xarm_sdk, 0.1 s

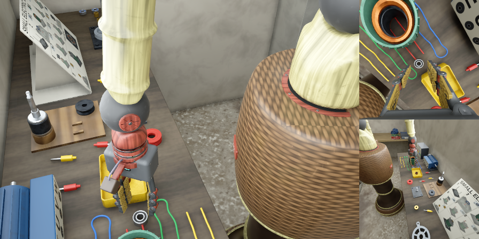R 423 145 68, 1 0 -100, 96 -27 1, 51. Camera 309 561 699, 4 -74 -67, -100 -4 -1
arm.set_servo_cartesian([423.2, 144.5, 67.9, 179.4, -0.3, 74.1])
arm.set_gripper_position(330)

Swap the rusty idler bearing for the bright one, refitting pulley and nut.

arm.set_servo_cartesian([422.6, 144.7, 67.6, 179.5, -0.3, 74.0])
